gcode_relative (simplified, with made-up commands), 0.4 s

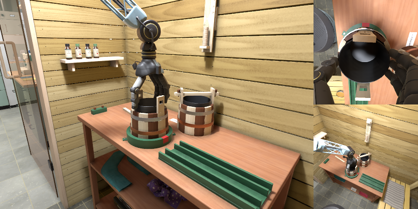R 562 -480 958, 1 0 -100, 77 -63 1, 126, tips 0 -79 175, 30 62 178, 0 70 178, -30 63 178. Camera -203 -622 1191, 94 14 -31, 14 -99 0

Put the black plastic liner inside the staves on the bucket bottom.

G91 G1 X-0.1 Y0.6 Z-11.0 A-0.3 B-0.6 C0.0 S110.8
M100 (thumb) 0.0 -2.9 0.0
M100 (index) 0.0 1.0 -0.1
M100 (middle) 0.0 1.6 -0.2
M100 (ring) 0.0 1.0 -0.2
